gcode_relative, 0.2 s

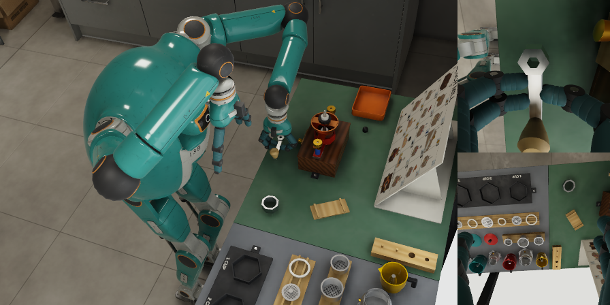R 375 -206 471, 1 0 -100, 0 100 0, 126, tips 0 -75 146, 12 74 147, -12 74 147. L 333 153 40, -3 0 -100, 100 2 -3, 9, tips 0 14 129, 12 -13 130, -12 -11 130. Base. Camera 789 -893 1352, -35 56 -75, 91 40 -12

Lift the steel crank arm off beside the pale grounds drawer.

T2 G91 G1 X-7.3 Y-0.9 Z-26.7 A0.1 B0.0 C-0.5 S0.0
